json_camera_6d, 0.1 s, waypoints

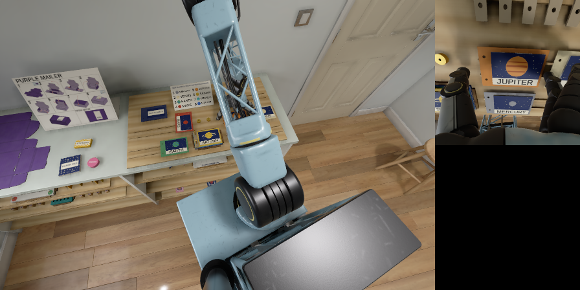R 96 -178 1116, 0 48 88, 98 -17 9, 152, tips 0 -93 176, 30 124 157, 0 90 178, -30 125 157. Camera 940, 0 -49 -87
{"arm": {"position": [0.096, -0.178, 1.116], "rotation": [-0.197, -0.861, 0.469, 0.980, -0.173, 0.095], "gripper": 0.152, "thumb": [0.000, -0.093, 0.176], "index": [0.030, 0.124, 0.157], "middle": [0.000, 0.090, 0.178], "ring": [-0.030, 0.125, 0.157]}}

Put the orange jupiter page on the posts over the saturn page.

{"arm": {"position": [0.092, -0.171, 1.128], "rotation": [-0.198, -0.861, 0.469, 0.980, -0.174, 0.095], "gripper": 0.152, "thumb": [0.000, -0.093, 0.176], "index": [0.030, 0.124, 0.157], "middle": [0.000, 0.090, 0.178], "ring": [-0.030, 0.124, 0.157]}}
